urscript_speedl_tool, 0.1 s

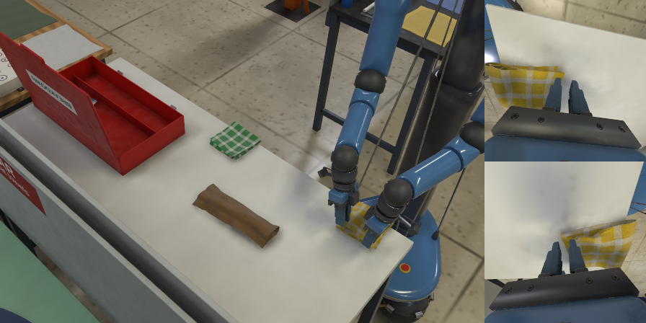R 345 1261 969, 10 96 -24, 67 11 73, 18. L 415 1263 892, -14 99 -1, -67 -10 -74, 18. Base. Camera 1305, 2 72 69, 100 -3 0

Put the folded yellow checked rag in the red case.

speedl(in_tool([-0.008, 0.011, -0.059, 0.18, 0.04, -0.10]), a=5) # right
rq_move(192) # right
speedl(in_tool([-0.005, -0.013, -0.064, -0.29, -0.01, 0.06]), a=5) # left
rq_move(192) # left
set_base([0.000, 0.000, 0.00])
